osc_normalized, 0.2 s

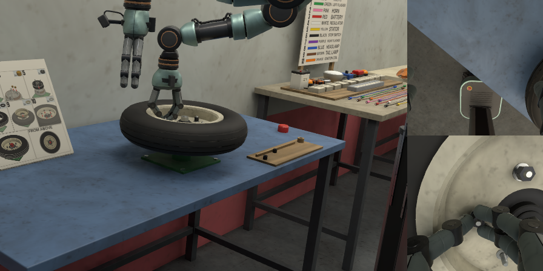R 578 -257 136, 0 1 -100, -92 -39 0, 1, tips 0 -10 144, 12 7 145, -12 9 145. L 638 90 314, 0 0 -100, 0 -100 0, 126, tips 0 75 145, 12 -74 147, -12 -74 147. Base. Camera 506 1303 528, -3 -96 -27, -100 1 9

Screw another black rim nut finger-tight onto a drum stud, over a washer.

[0.003, 0.001, 0.005, 0.000, -0.006, -0.219, 1.00, 0.000, -0.045, 0.020, 0.000, 0.027, 0.008, 0.000, 0.043, 0.016, 0.000, 0.000, 0.000, 0.000, 0.000, 0.000, -1.00, 0.000, 0.000, 0.000, 0.000, 0.000, 0.000, 0.000, 0.000, 0.000, 0.000, 0.000, 0.000]
